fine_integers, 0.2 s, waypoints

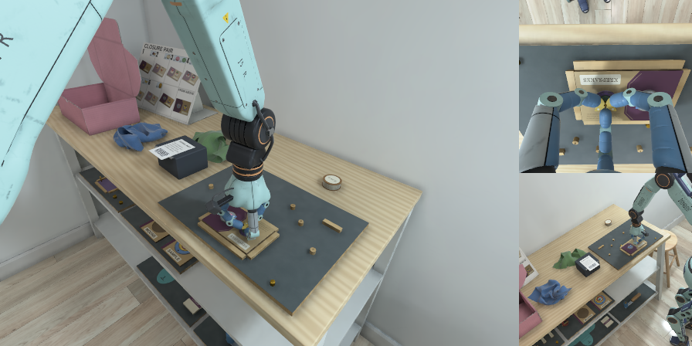R 424 -58 34, 0 1 -100, 76 64 0, 16, tips 0 -16 132, 14 8 132, -14 8 132. Base. Camera 3 -250 483, 78 31 -54, 39 -92 3
42387,-5817,3447,-13234,-28442,-99,1609,0,-1623,13232,1383,762,13243,-1387,818,13242,0,0,0

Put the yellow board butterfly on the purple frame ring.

42375,-5812,2885,-13237,-28437,-96,115,0,-1444,13213,1081,625,13071,-1000,637,13009,-59,0,0
